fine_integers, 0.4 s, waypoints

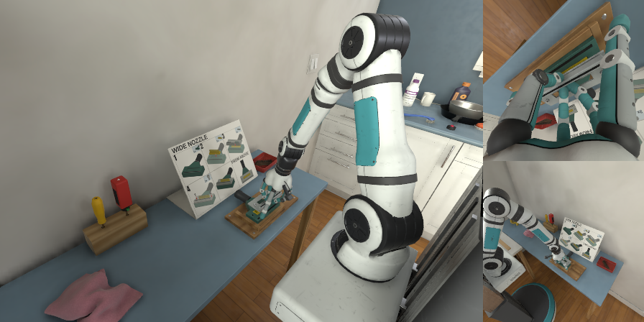R 427 -196 103, 17 0 -99, 99 0 17, 9, tips 0 -13 146, 97 -32 142, 7 11 146, -7 10 146, -90 -29 145. Base. Camera 49 496 753, 52 -67 -53, -75 -65 8
42733,-19575,10319,21355,21274,1771,943,0,-1256,14624,9712,-3203,14181,734,1068,14578,-703,1048,14621,-8987,-2946,14487,0,0,0

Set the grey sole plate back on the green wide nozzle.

42784,-18853,8597,21368,21301,1844,0,0,20,13891,9968,-3293,13983,434,68,14078,-304,-53,14021,-8950,-2944,14503,11,5,1
